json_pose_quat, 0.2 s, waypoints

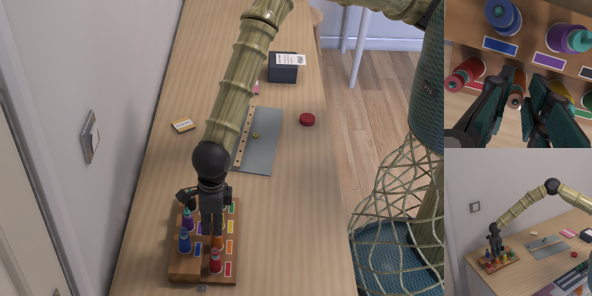R 842 94 104, 0 -1 -100, -36 -93 1, 20. Base. Camera 1066 863 1080, -23 -71 -67, -95 31 0
{"arm": {"position": [0.842, 0.094, 0.104], "rotation": [0.003, 0.983, -0.183, 0.000], "gripper": 0.020}, "base": [0.000, 0.000, 0.000]}

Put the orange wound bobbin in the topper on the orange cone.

{"arm": {"position": [0.843, 0.093, 0.100], "rotation": [0.008, 0.983, -0.183, 0.005], "gripper": 0.017}, "base": [0.000, 0.000, 0.001]}
